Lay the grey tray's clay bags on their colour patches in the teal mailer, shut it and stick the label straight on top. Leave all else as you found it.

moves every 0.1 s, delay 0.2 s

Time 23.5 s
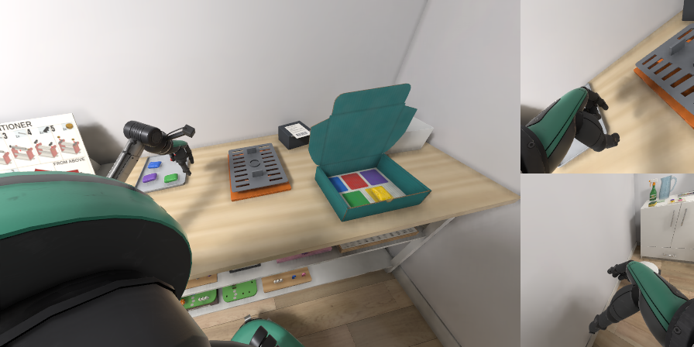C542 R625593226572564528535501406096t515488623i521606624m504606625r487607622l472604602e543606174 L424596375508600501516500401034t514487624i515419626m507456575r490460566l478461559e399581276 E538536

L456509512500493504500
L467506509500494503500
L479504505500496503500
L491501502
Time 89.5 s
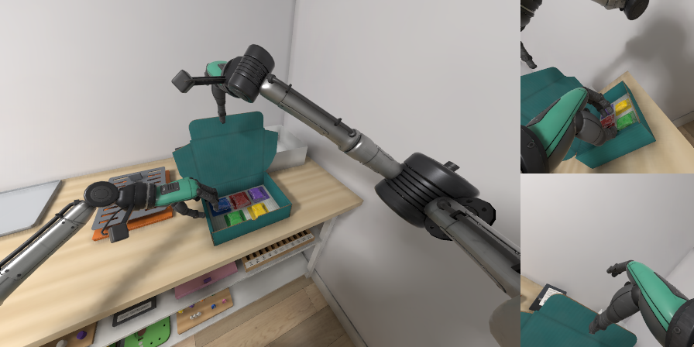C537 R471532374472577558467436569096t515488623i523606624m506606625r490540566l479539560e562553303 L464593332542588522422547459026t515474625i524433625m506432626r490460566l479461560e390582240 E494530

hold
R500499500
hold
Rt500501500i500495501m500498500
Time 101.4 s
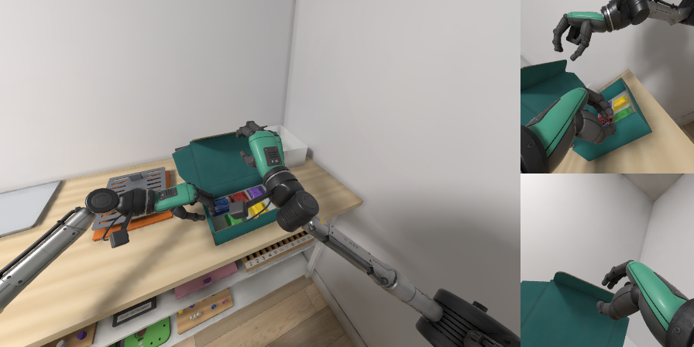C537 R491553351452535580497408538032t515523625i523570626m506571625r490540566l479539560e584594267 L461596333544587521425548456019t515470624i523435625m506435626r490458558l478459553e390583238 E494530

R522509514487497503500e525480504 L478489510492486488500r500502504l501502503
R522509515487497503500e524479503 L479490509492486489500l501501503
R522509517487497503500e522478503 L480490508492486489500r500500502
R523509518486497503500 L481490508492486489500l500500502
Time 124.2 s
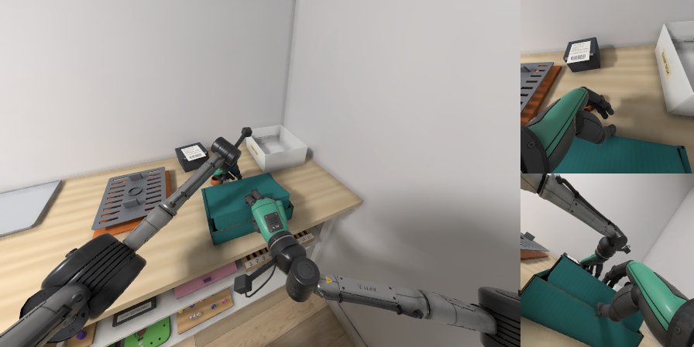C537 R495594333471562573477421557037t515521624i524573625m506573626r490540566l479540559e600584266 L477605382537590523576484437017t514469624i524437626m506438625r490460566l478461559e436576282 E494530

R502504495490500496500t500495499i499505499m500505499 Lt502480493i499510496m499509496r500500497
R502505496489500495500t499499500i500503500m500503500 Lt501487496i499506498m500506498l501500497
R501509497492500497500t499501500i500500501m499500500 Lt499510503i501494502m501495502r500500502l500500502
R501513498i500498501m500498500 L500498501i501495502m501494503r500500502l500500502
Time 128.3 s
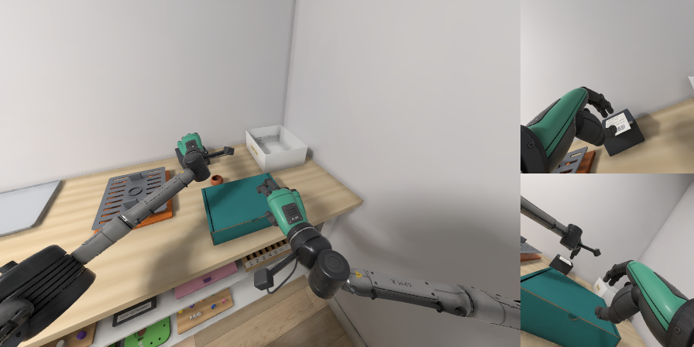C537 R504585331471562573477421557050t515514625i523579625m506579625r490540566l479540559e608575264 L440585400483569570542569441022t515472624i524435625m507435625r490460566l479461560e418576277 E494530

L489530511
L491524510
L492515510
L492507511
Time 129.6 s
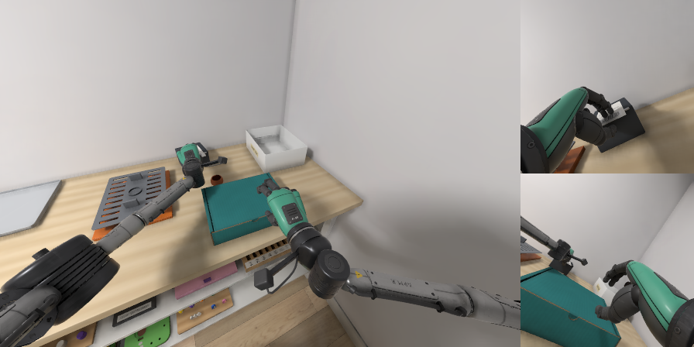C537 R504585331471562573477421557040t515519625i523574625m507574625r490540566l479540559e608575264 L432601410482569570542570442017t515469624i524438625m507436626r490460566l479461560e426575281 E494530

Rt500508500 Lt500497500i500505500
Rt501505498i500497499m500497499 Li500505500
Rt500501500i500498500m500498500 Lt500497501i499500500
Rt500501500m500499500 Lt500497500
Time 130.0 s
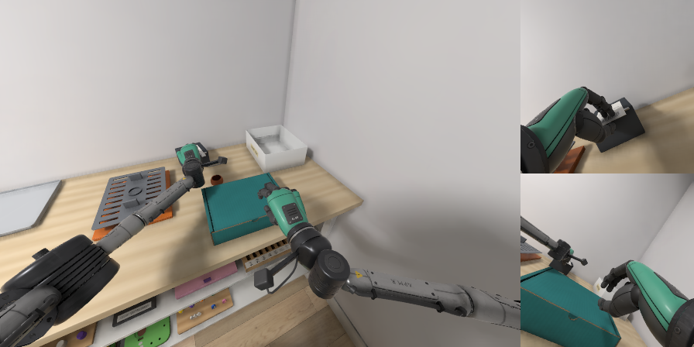C537 R504585331471562573477421557018t515530625i523563625m507563625r490540566l479540559e608575264 L432601410482569570542569442013t515466624i524442626m507435625r490460566l479461560e426575281 E494530

Rt500505499i500498499m500497499l500500499 Lt500496500
Rt500501500i500498500m500498500l500499500 Lt500495500m500499501
Rt500502500i500499500m500499500
Rt501507498i500497499m500497499r500501498l500500499 Lt501497499i500503499m500501500
Rt500499500i500501500m499500500r500500501l500500501 Lt501491497i499507498m499504499r500500498l500500499
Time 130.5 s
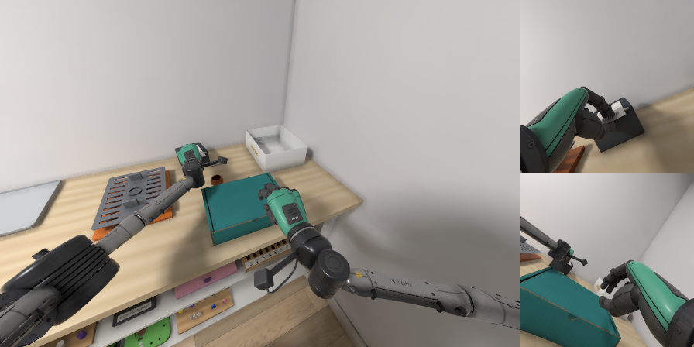C537 R504585331471562573477421557011t515534624i523561625m507560625r490540566l479539559e608575264 L432601410482569570542569442011t514464625i524441626m507435625r490460566l479461560e426575281 E494530

Rt500504499i500498500m500497500r500500499l500500499 Lt502486494i499510497m499507497r500500497l500500497
Rt499497501i500501501m500501501r500500501l500500501 Lt502484494i498510497m499507497l501500497
Rt500502500m500499500 Lt501492497i498508497m500504498r500500497
R499500504499500502500t501508498i499496499m500496498r500501498l501501498 L499497500i498510496r500500497l501499498
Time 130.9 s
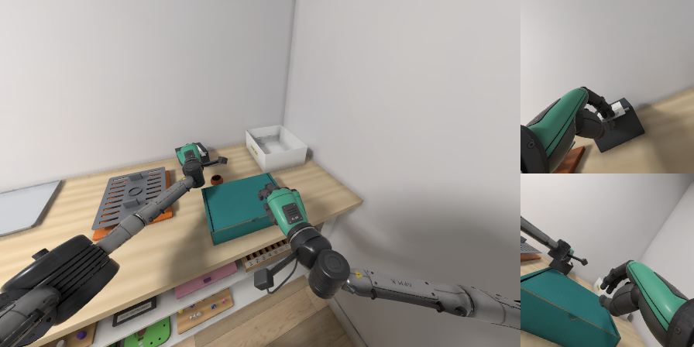C537 R504585331471562573477421557008t515536623i523560625m506559625r490540565l479539559e608575264 L432600410482569570542570442005t515460624i524442626m506436625r490460564l479461558e426575281 E494530

R499499510497500503500t500498501i501500500m500501500r500500501l501500500 L499487500t500495498i498511496m500503499r500500497l500500498
R498497515495499505500i500501500 L500476500500500501500t500493497m500503499r500500497l500500498e491493501
R498495516493498506500 L501467499502500502500t500491497r500500497l500500498e489491501
R498496516492498507500 L501466498505500504500t500490496m500502499l500499498
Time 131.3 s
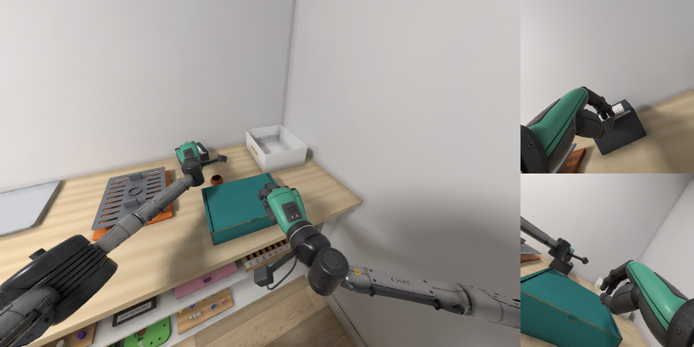C537 R504585333469563572479422559002t516540623i523557625m506556624r490541564l479539558e608575264 L432598410482569570542569442000t516456622i523445625m506440623r490460561l479460555e425574281 E494530

R499497516491498508500 L501470498510500507500t501491497m500503499r499499498l500499498
R499498516490498508500 L509480490511502508500m500504499
R499498516490498507500 L522492476508505506500r500499499l500499499
R499498515490498506500 L530499465504506503500r500499499l500499499
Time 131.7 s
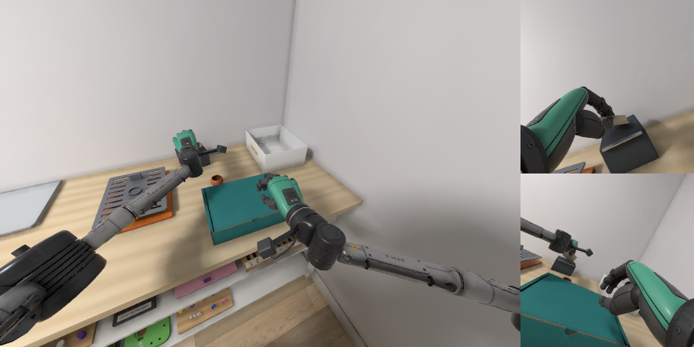C537 R503584341459567562485428568010t515534624i523560625m506559625r490540566l479539559e607573268 L432583409477560576537578449000t515455622i523447624m506440623r490459558l479459552e420573280 E494530

R499499513490498506500 L534501460502506501500
R499500514489498507500 L535502458501505501500e487513482
R499501515489498507500 L536502458501504501500i499507498m500504498r500499499e490511484
R499500516490498506500 L536502458502504501500e494512485
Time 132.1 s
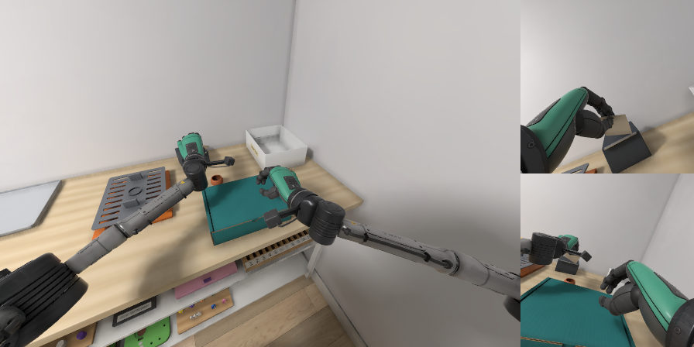C537 R502584346452571551489437577010t515534624i523560625m506559625r490540566l479539559e607571270 L443582397480555581529582451000t515456622i523447624m506441623r490459557l478458551e415578273 E494530

R499501517490498506500 L536501458503504501500e498513486
R498502518489497506500 L537500458503504501500e501512488
R498503519489497506500 L537500459504503502500t500490496m499505498r500499500e504512490
R499503520490498506500 L538501459504503502500e507512491
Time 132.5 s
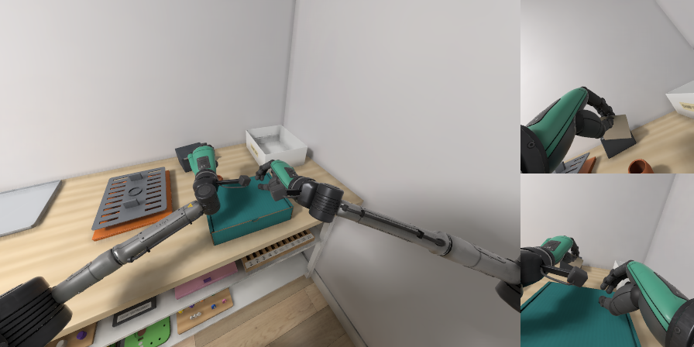C537 R501585353443573536492451587010t515534624i523560625m506559625r490540566l479539559e605568275 L460582377485552584524585453000t515456623i523447625m507441623r490458556l478458551e412585266 E494530

R499504521490498506500 L538500460505504502500e509513492
R498504521490497505500 L538499460505504502500e511512493
R497505520491497504500 L538500461505503502500e514512495
R498503517493498504500 L534499466505503501500e514510496
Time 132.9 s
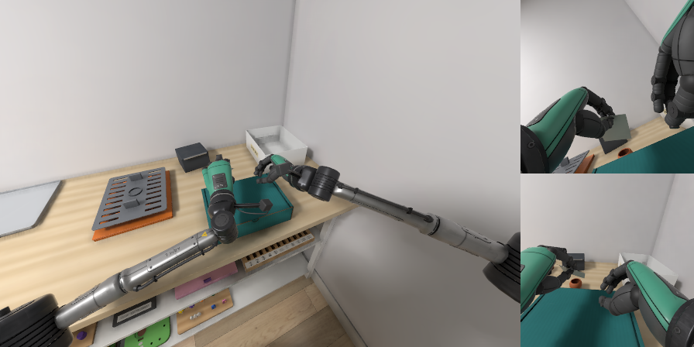C537 R500586361436573524492462592010t515534624i523560625m506559625r490540566l479539559e603565278 L474582362487547588520588456000t515456623i523447625m506442623r490457556l478458551e414589263 E494530

R499503512495499503500 L527500474504502501500e512508497
R500501508497500501500 L517500483503502501500
L508500493
hold
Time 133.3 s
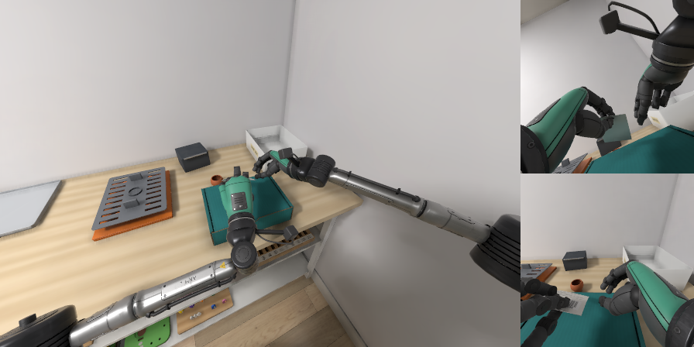C537 R499588368431571513490473596010t515534624i523560625m506559625r490540566l479539559e600562283 L488582348490540591516591462000t515456623i523447625m506442623r490457556l478458551e419593261 E494530

L500500500
Lt501491497i498507497m500505498
L500500499501500498500
L500502499502500496500
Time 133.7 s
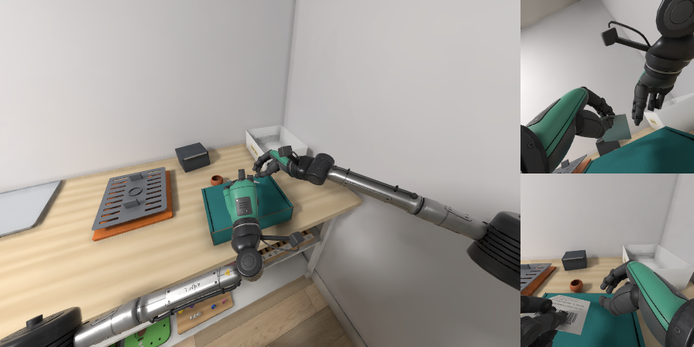C537 R498588368431571513490474596010t515534624i523560625m506559625r490540566l479539559e600561284 L490582347490539592515591463000t515456623i523447625m506442623r490457556l478458551e420593261 E494530

L501505499503499493500
L502507498504499489500
L502510497504499488500
L502513495504500490500
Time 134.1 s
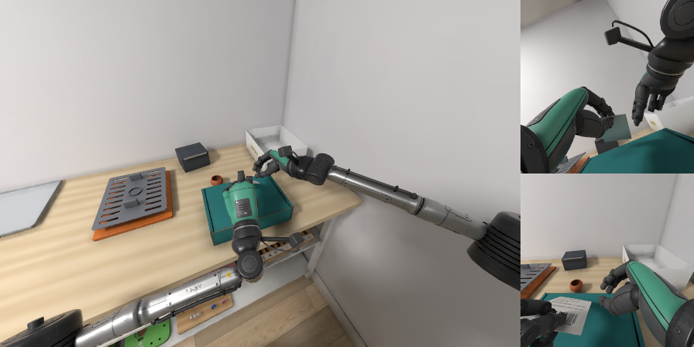C537 R498588368431571513491473596010t515534624i523560625m506559625r490540566l479539559e600561284 L490583346492537593521591465000t515456623i523447625m506442623r490457556l478458551e421594260 E494530

L503517493503500493500
L504518492
L503518493m500505497
L503518494e502502498
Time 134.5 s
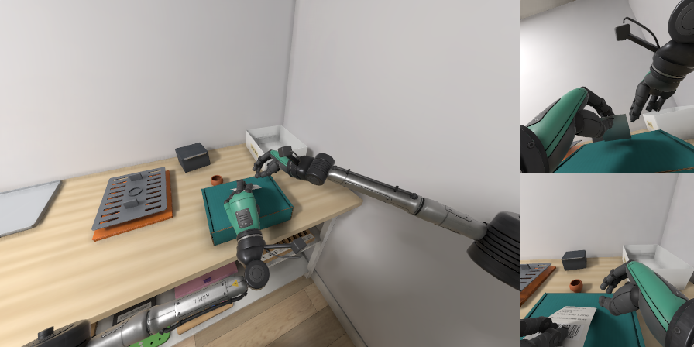C537 R498588368431571513491473596010t515534624i523560625m506559625r490540566l479539559e600561284 L492588344497533594534589470000t515456623i523447625m506442623r490457556l478458551e424597257 E494530

L502514495
hold
R500499500
L500500500
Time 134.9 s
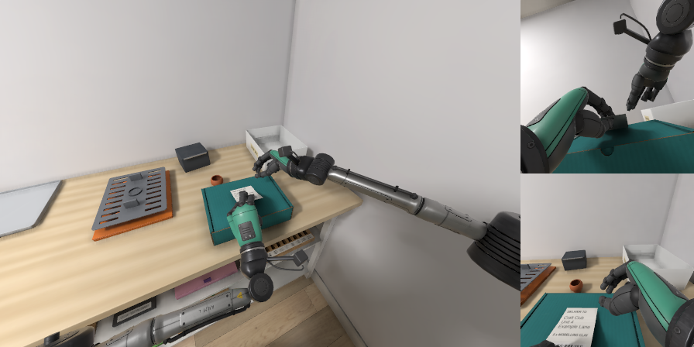C537 R498588368431571513491473596010t515534624i523560625m506559625r490540566l479539559e600561284 L493596342497532595535589471000t515456623i523447625m506443622r490457556l478458551e425599255 E494530

hold
R496502497
R489505491
R480509485500499501500
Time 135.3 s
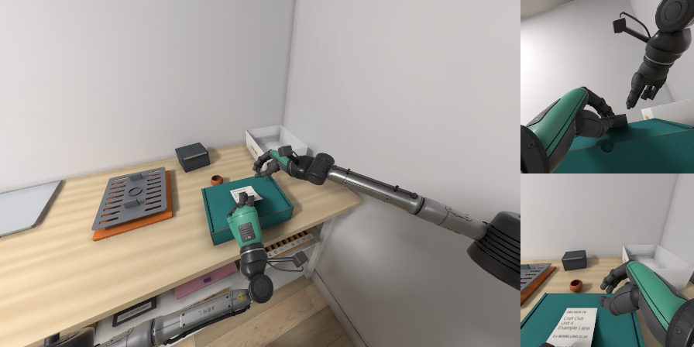C537 R498588368431571513491473596010t515534624i523560625m506559625r490540566l479539559e600561284 L493596342497533594535589470000t515456623i523447625m506443622r490457556l478458551e425599255 E494530

R475512481e490514501
R475512481500499500500
R481509485
R488509491
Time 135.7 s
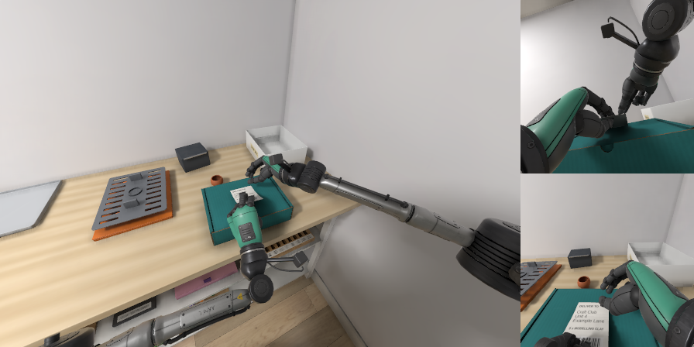C537 R491591363430571512490473596010t515534624i523560625m506559625r490540566l479539559e597566284 L493596342497533594535589470000t515456623i523447625m506443622r490457556l478458551e425599255 E494530

R495512496
R499514499
R501514500 Lt500491497i499507497m499506497
R501511500
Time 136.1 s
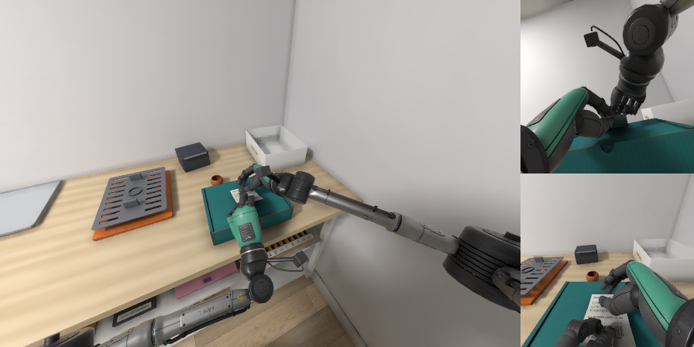C537 R485596359430571512489473596010t515534624i523560625m506559625r490540566l479539559e594570284 L493596342497533594535589470000t515456623i523447625m506443622r490457556l478458551e425599255 E494530

hold
Rt498498500
Rm500500501
R500505500t497498501
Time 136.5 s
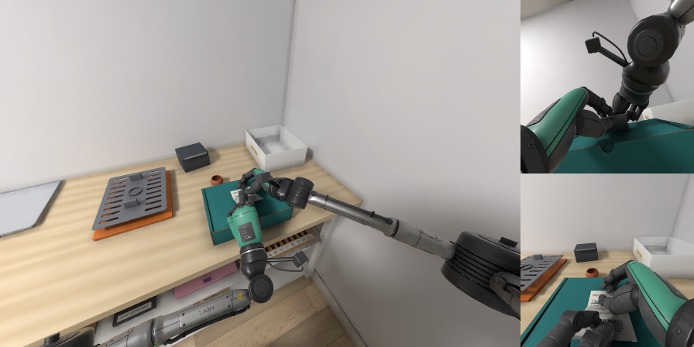C537 R486599359430570512489473596009t517536624i523560625m506560625r490540566l479539559e593572283 L493596342497533594535589470000t514457623i523447625m506443622r490457556l478458551e425599256 E494530

Rt497499500i500501500 L500499500t500495498i500503499m500503499
Rt498504499i500498500m500499500r500500499l500500499 L499498501t500499500i500501500m500501500
Rt499508498i500496499m499497499r500500497l500500497 L499497501t500501500i500499500m500499500
Rt499506498 L499497501t500502500i500498500m500498500
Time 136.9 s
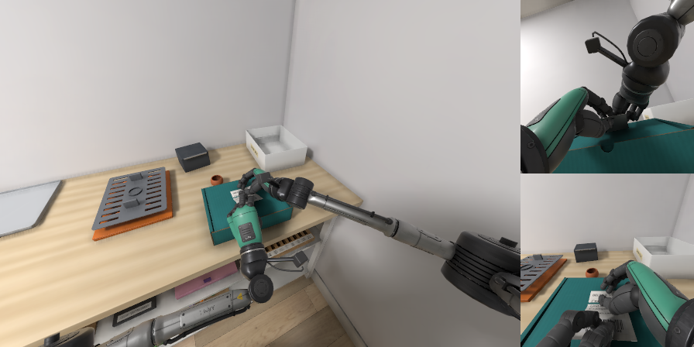C537 R486599359430570512490473596009t517535624i523560625m507559625r490540566l479539559e593572283 L493596342497533594535589470000t514457623i523447625m505444622r490457556l478458551e425599256 E494530

Rt499495501i500501500m500500501r500500501l500500501 L499498501t500502500i500497500m500497500
Rl500500502 L499498501t500503500i500497500m500497500
L498497501t500513500i500490500m500490501r500502503l500502502
Rm499501501l500500501 L498497502t501519500i500487500m500487502r500503504l501502503
